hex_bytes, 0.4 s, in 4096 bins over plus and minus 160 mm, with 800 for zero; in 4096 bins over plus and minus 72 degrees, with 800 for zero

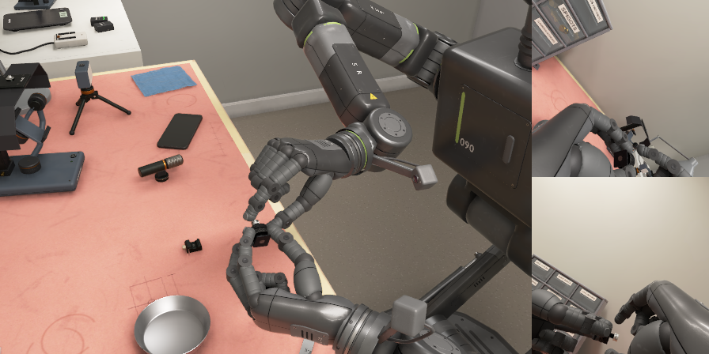R -3 393 461, -64 54 -54, -45 -84 -31, 20, tips 14 23 123, 17 71 127, 6 44 73, -10 42 62, -22 39 58. L -6 401 435, -32 -24 92, 95 -16 28, 14, tips 16 -31 124, 24 -58 126, 7 -61 125, -10 -43 56, -22 -42 51. Camera 616, 0 58 81, 100 0 0

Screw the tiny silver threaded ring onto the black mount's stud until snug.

7F98047FB800800800D058058278087E67C17F38008008008007F58217FF8077FC800800800800800800FF6800800800800800800800800800800800800800800800
